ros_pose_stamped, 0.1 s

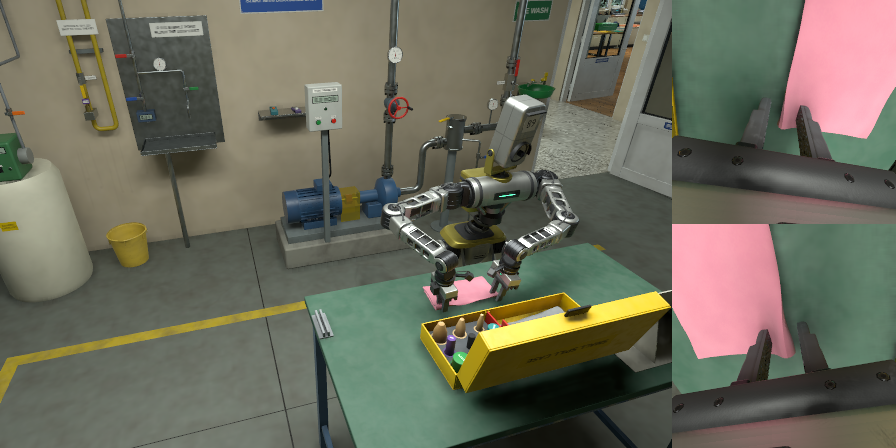R 389 -404 21, -12 11 -99, 99 0 -12, 31. L 393 -187 21, -13 -10 -99, -99 -1 13, 30. Base. Camera 1458 -1076 1037, -84 22 -49, 26 96 -2
right_pose: {position: {x: 0.3891, y: -0.4043, z: 0.0210}, orientation: {x: -0.706, y: -0.704, z: 0.006, w: 0.081}}
right_gripper: {position: 0.0305}
left_pose: {position: {x: 0.3926, y: -0.1870, z: 0.0211}, orientation: {x: 0.709, y: -0.700, z: -0.009, w: 0.081}}
left_gripper: {position: 0.0305}
base: {forward: 0.0000, left: 0.0000, turn_left: 0.000}

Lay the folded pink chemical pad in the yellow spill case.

right_pose: {position: {x: 0.3891, y: -0.4043, z: 0.0201}, orientation: {x: -0.706, y: -0.703, z: 0.006, w: 0.081}}
left_pose: {position: {x: 0.3926, y: -0.1870, z: 0.0191}, orientation: {x: 0.709, y: -0.700, z: -0.009, w: 0.081}}
